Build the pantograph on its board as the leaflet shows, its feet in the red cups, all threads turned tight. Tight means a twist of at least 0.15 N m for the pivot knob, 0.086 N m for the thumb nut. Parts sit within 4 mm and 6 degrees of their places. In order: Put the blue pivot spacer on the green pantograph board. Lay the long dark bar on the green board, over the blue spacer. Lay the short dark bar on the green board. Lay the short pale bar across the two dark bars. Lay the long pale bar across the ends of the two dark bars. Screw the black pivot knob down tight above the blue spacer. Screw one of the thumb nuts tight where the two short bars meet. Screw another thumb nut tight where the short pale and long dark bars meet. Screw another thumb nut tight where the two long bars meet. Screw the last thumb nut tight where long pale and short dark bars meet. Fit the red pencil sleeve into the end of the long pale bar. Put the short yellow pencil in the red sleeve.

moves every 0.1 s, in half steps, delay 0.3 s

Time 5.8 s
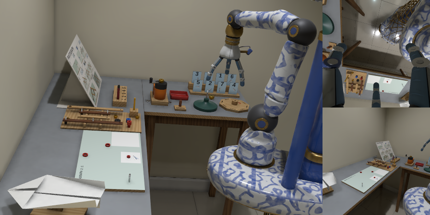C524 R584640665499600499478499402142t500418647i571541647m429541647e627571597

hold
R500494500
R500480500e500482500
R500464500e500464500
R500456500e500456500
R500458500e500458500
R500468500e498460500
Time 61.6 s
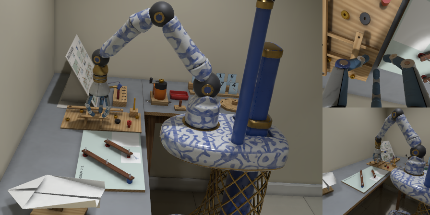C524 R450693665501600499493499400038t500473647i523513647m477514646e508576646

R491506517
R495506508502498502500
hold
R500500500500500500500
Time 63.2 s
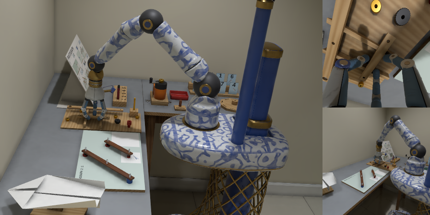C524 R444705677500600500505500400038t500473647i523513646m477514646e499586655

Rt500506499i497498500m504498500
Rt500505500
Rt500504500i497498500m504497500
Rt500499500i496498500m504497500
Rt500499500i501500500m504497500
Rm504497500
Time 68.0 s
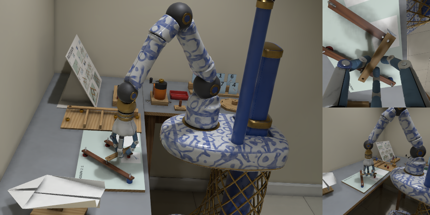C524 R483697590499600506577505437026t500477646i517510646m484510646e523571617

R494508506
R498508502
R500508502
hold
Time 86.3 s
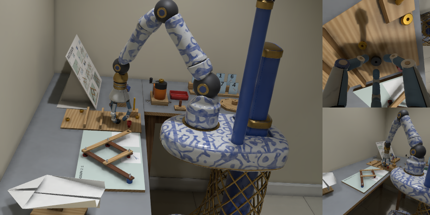C524 R471706680500600500562500422040t500472647i524514647m476514646e512576662

Rt500503500i497498500m502499500
Rt500505500i495497500m504498500
Rt500505500
Rt500505500i495497500m504498500
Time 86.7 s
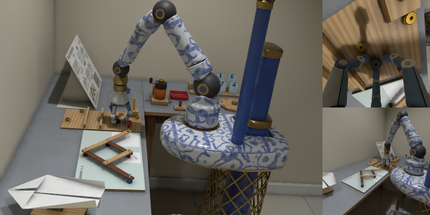C524 R471708680500600500562500422040t500472647i524514647m476514646e511577663

Rt500505500i495497500m504498500
Rt500505500i495497500m504498500
Rt500503500i497499500m504498500
Rt500504498i494497497m505497498
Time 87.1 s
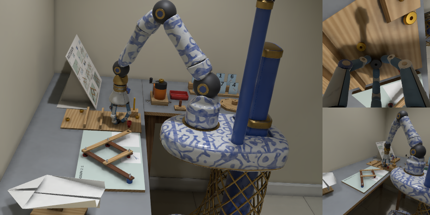C524 R471708680500600500562500422028t500478647i519510647m480511646e511577663

Rt500508496i489494494m510494495
Rt500511494i485491491m514492492
R500496500i486492492
R500482500
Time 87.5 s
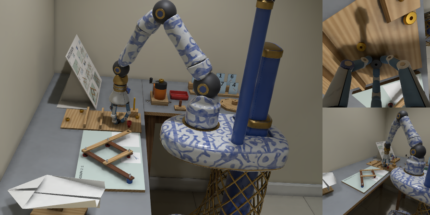C524 R471708680500600500562500422024t500480647i517509647m482511647e511577663

R500466500t500510496m512492494
R500456500
R500454500
R500466500
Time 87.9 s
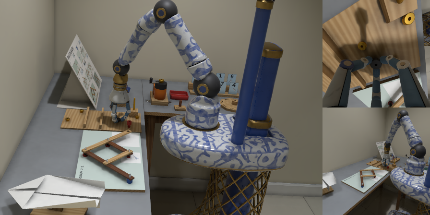C524 R471706680500600500562500422022t500481646i516509646m483510646e512577662

R500482500
hold
R498498500
hold
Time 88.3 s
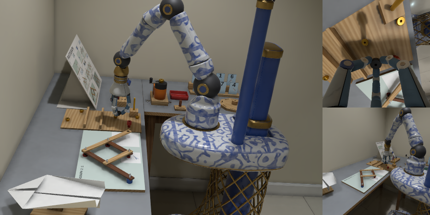C524 R472698680500600500562500422022t500481646i516508646m483510646e518572660

hold
R503488492500494500500
R503478480500488500500
R509480453500478500500
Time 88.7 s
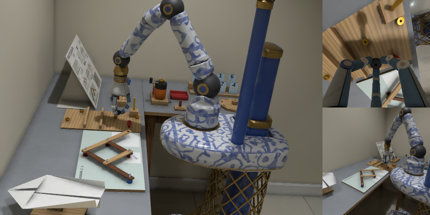C524 R471697680500600500562500422022t500481646i516508646m483510646e518572660

R513490423500466500500
R517494405500460500500
R517496399500456500500
R517500401498454500500
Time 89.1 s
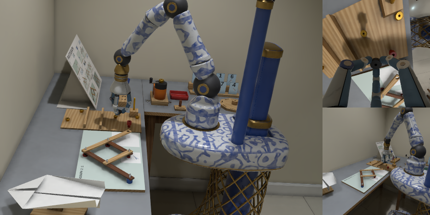C524 R473694673500600500572500430022t500481646i516508646m483510646e521569657

R517500403498452500500
R517500405498452500500
R516500407498454500500
R516500409500454500500
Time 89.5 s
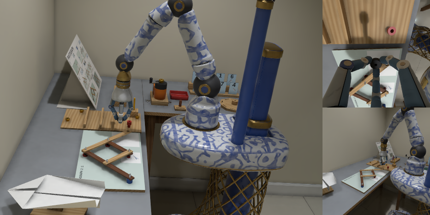C524 R476694651499600500591501458022t500481646i516508646m483510646e525566650

R516500411500454500500
R516500413498454498500e498500470
R516500413498452498500
R514500411498452500500
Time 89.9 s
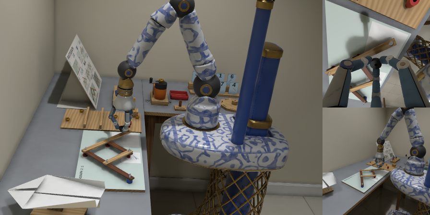C524 R480693632499600501600501492022t500481646i516508646m483510646e526565644

R514500411498454500500i487494493m512492493
R516500413498454500500e483508483
R516500411500454500500e479510483
R516500409498454500500e473516484
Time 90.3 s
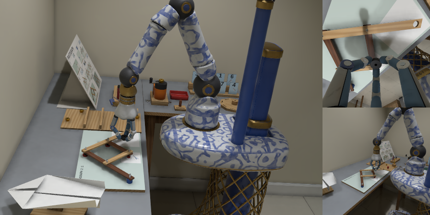C524 R483694613500600501596500527022t500481646i516508646m483510646e525566637

R517500405498454500500e471518478
R519500403498454500500e468522476
R519500401500454500500e464528471
R517500403500458500500e464530467
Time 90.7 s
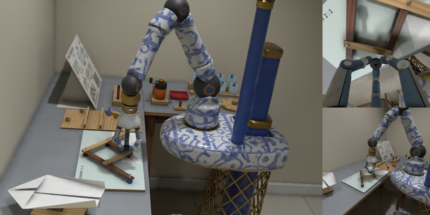C524 R487694593500600501581500559022t500481646i516509646m482509646e521568633

R516500409498462500500t500511495i488493494m513493494e462534469
R513502431498472500500e468528476
R507506454498482500500e479520481
R506506476498490500500
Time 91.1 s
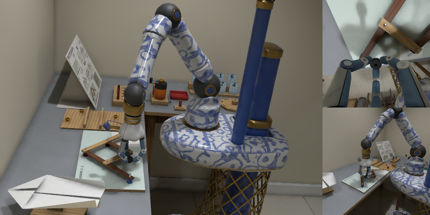C524 R491694572499600501557499582022t500481646i516509646m482509646e513574626

R503506490
R500504498498498500500
hold
R500498500500500500500
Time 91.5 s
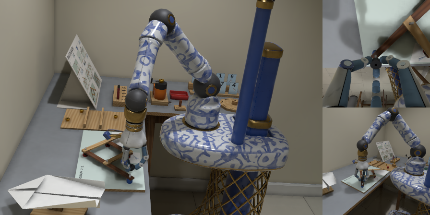C524 R492695563500600501546500589022t500481646i516509646m483510646e508579622

R500498500
R500500500
R498508502
R498516502
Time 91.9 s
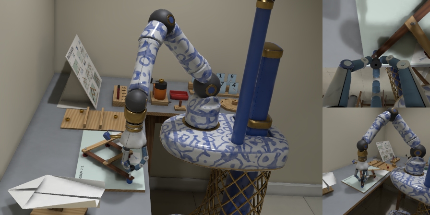C524 R492695563500600500546500589022t500481646i516509646m483510646e508579621

R498518500
R500516500
R500512500
R500508500
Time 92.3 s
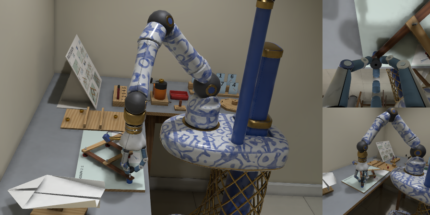C524 R492697563500600500546500589022t500481646i516509646m483510646e507580621

R500504500
hold
hold
R500502502
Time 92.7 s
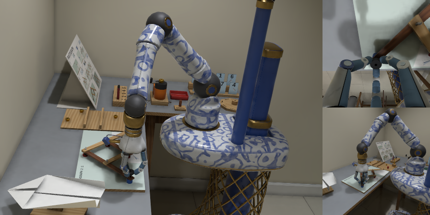C524 R492700563500600500546500589022t500481646i516509646m483510646e506581620

R500506500
R500508500
R500508500
hold
hold
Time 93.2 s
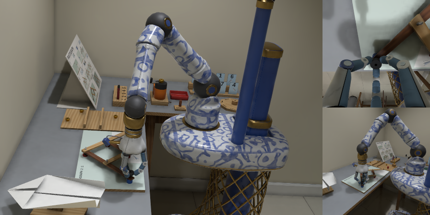C524 R492701563500600500546500589022t500481646i516509646m483510646e506582619

R500502502502544500500
R500502502502590500500
R500502502500608500500m512491493
R500502504500608502500
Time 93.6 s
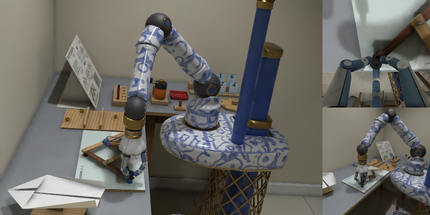C524 R492701563500600500549500587022t500481646i516508646m483510646e505582619

R500502504500610502500
R502502504500610500500
R502502502500610500500
R502502502502610500500
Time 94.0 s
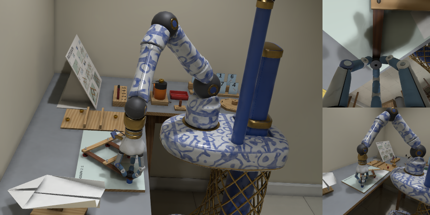C524 R492701563499600500596501528022t500481646i516509646m482510646e511579614

R502502502500610500500
R502502504500610500500
R502502504500608500500e530496472
R502502502500610500500
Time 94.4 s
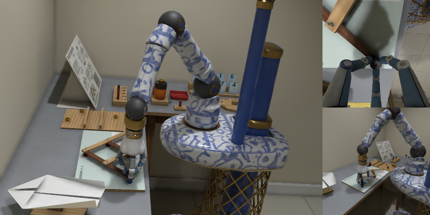C524 R492701563499600500586501449022t500481646i516509646m482510646e516577610

R502502502500610500500
R502502502500610500500
R502502502502610500500
R502502502502608500500
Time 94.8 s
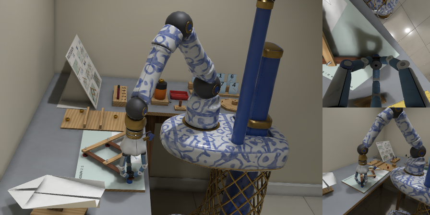C524 R493701563499600500523500403022t500482646i515509646m482510646e522576604

R500502502500610500500
R500502502500610502500
R500502502500610502500
R500502500500610502500
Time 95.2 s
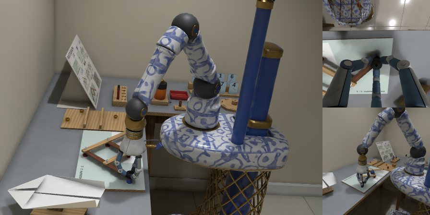C524 R493701562500600501445500416022t500482646i516510646m482511646e528576600

R500502502500610500500
R500502502500610500500
R498502502500610502500
R498502502500610502500
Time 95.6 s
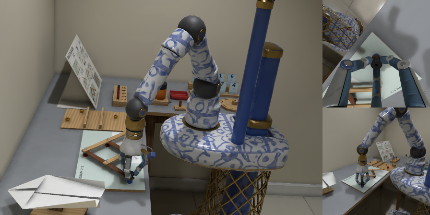C524 R493702562499600501402499482022t500482646i517509646m483511645e533577595

R498502502500610502500t500510496i486494494e532514472
R498502502500610502500
R498500502500608502500
R498502502500608502500
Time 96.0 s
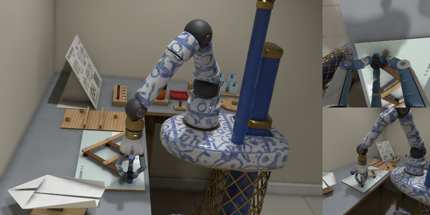C524 R492702562500600501419499559022t500481646i517508646m483510645e538579590

R498502502500610502500
R498500504500610502500
R498502504498608502500
R498502504500608502500
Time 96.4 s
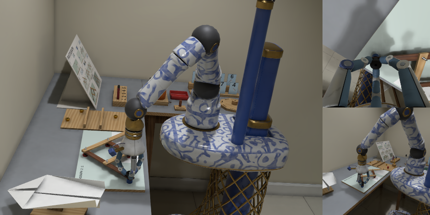C524 R492702562500600501487499599022t500481646i516508646m482509645e544582585

R498500504500608502500e532526470
R500500504500600502500
R498500504500564502500
R498502502500524500500
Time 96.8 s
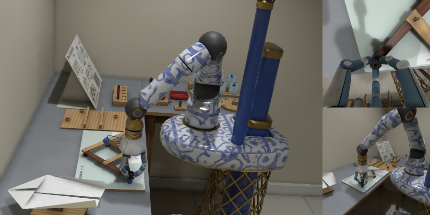C524 R492702563500600501563500578022t500481646i515509646m482509646e550585580

hold
hold
Rt500505498i495496497m507496497
Rt500499500i499500500m501500500
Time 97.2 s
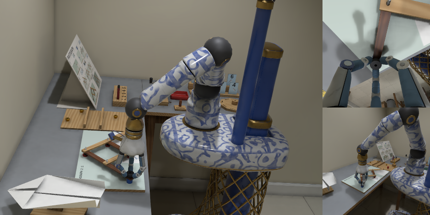C524 R492702563500600500588500548022t500481646i515509646m481509646e554588576

Ri501500500m499500500
Rt500498500i501501500m499500500
Rt500498500i502501500m499500500
Rt500497500i503501500m499501500
Rt500497500i503502500m498502499
Rm498502499
hold
Rt500499500i503501500m500500501
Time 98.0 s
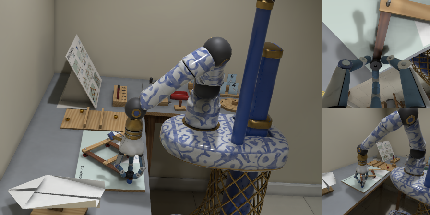C524 R492702563500600500587500548030t500477646i517511646m478511646e554589576

R500498500500474500500t500499500i503501500m501500501
R502496500500430500500t500499500
R502496498502398498500t500499500i502500500
R502496496502386498500
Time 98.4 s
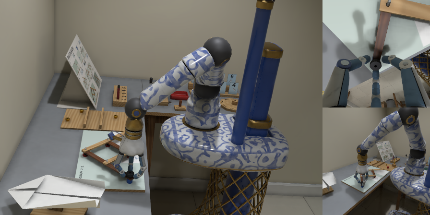C524 R492702563500600501586500551034t500476646i520513646m476513646e554589576

R502498498500386498500
R502498500500386498500
R500498500500384498500e474484524
R500500500500386498500
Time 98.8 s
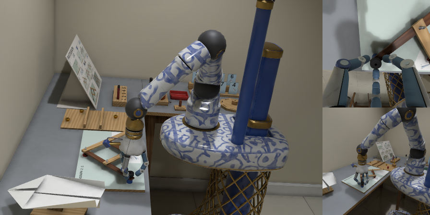C524 R492701562500600501529499596036t500474646i522513646m477513646e549584581

R500500500500386498500
R500498500500386498500
R500500500500386498500
R500500500500386500500
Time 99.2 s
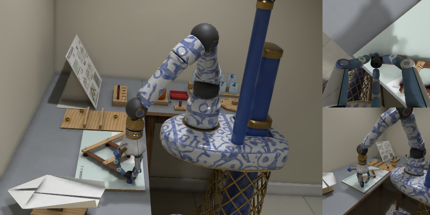C524 R493701563500600501446499584036t500474646i522513646m477513646e543580586

R500500502500386500500
R500500500500386498500
R500500500500386498500
R500500500500388498500
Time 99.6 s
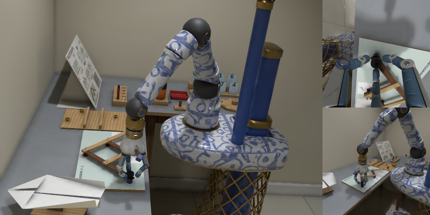C524 R493701563499600500401499514036t500474646i522513646m477513646e537578592

R500498500500386498500e477498518
R500498500500386498500
R500500500500386500500
R500500500500386500500
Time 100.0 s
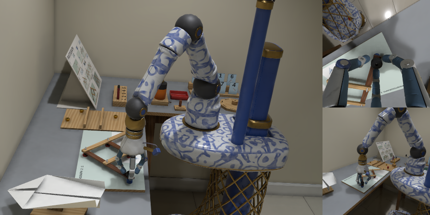C524 R492701563500600500425500434036t500474646i522513646m477513646e531577598

R500500500500386500500
R500500500500386498500
R500500500500386498500
R500500500500386500500
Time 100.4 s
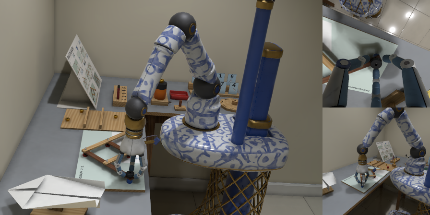C524 R492701562500600500501500400036t500474646i522513646m477513646e525576602

R502500500500386500500
R502500500500386500500
R500498500498386500500e477506520
R500498500498386500500
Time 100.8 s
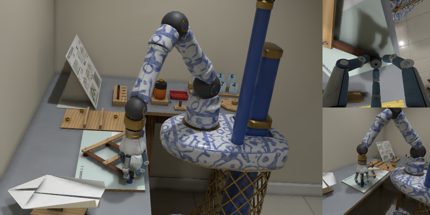C524 R492701562500600500576500435036t500474646i522513646m477513646e519577607

R500500500500386500500
R500500500500386500500
R500500500500386500500
R500500502500386500500
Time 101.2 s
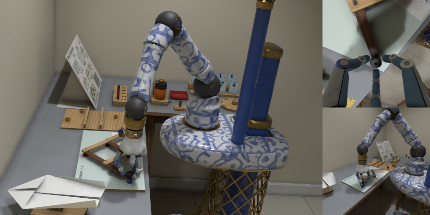C524 R493701562500600500599500515036t500474646i522513646m477513646e514578612

R500500500498412500500t500504500i496498500m504498500
R500500500498458500500
Rt500504500i496498500m504498500
R500500500500500500500t500504500i496498500m504498500
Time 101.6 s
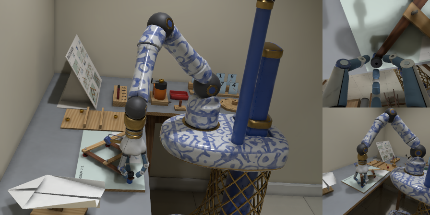C524 R492701563500600500555500584035t500475646i522513646m477513647e507581618

Rt500504500i499500500m504498500
Rt500499500m504498500
Rt500501499i498498499m501499499
Rt500505498i492495497m506497497
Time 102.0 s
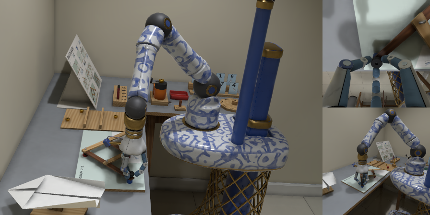C524 R492701562500600500546500589026t500479647i519511647m482510647e505582619

Rt500509497i488493495m509495495
hold
R500500500500514500500m509495496
R500500500500540500500
R502500500500570500500t500508497
R500502502500594498500i489494495e528486474
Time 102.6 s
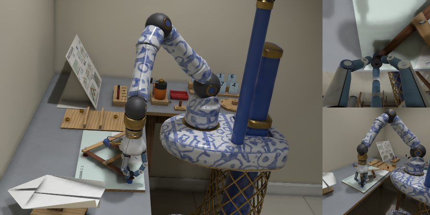C524 R492701562500600500547500588023t500481646i518511647m484509646e505582619

R500502502500606498500t500509496i488494494m510493495
R500500502502610500500t500510495i486494493m511493494
R502500500502612500500t500511495m512492493
R502500500502610500500
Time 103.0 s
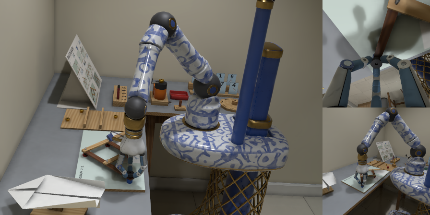C524 R492701562500600499587500549023t500481646i518509646m485509646e509580616

R502500502500610500500
R502500502500610500500m512493494
R502500502500610498500
R502502502500612498500
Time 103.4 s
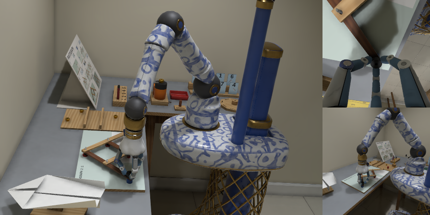C524 R492701562500600500595500469022t500480646i517509646m484509646e515578610

R502500502502610500500
R502500500502610500500
R502502500500610500500
R502500500500610500500
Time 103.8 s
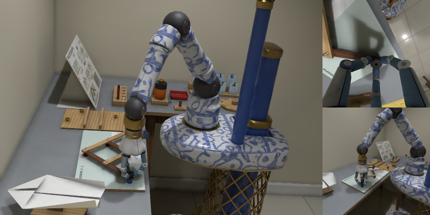C524 R492701563500600499541499409022t500481646i517510646m484509646e521577606

R502500500500610500500
R502502500500610500500
R502500500500610500500m513491493
R502500500500610500500e530504474
